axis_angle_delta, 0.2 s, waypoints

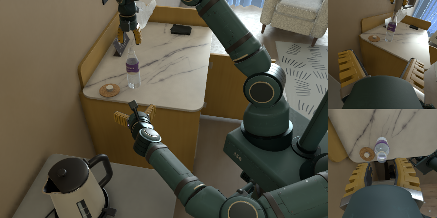R 224 -756 250, -1 1 -100, -74 68 1, 48. L 392 -440 170, -29 -93 -24, -96 30 0, 87. Camera 690 186 849, -40 -59 -70, -83 56 0

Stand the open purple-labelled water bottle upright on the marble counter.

right position: 0.0 -0.1 -0.3; rotation: -0.87 -0.47 -0.11 0.4; gripper: 4.7
left position: 0.0 0.0 0.0
